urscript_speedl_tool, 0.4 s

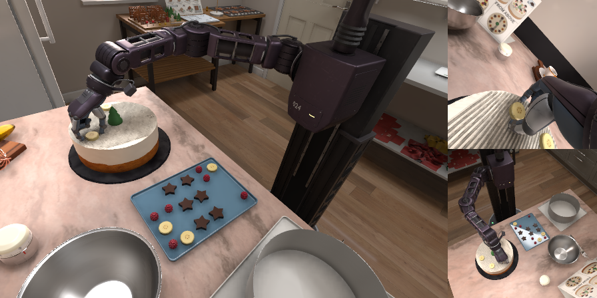R -304 416 492, -3 100 -2, -70 -3 -72, 24, tips 13 14 104, 13 65 105, 5 36 62, -8 34 55, -17 33 50. Base. Camera 527, 7 66 75, 99 -11 0

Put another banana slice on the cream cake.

speedl(in_tool([0.002, -0.003, -0.003, 0.00, 0.00, 0.00]), a=5)
rq_move(176)
set_thumb([0.000, 0.000, 0.000])
set_index([0.000, 0.000, 0.000])
set_middle([0.000, 0.000, 0.000])
set_ring([0.000, 0.000, 0.000])
set_little([0.000, 0.000, 0.000])
set_base([0.000, 0.000, 0.000])
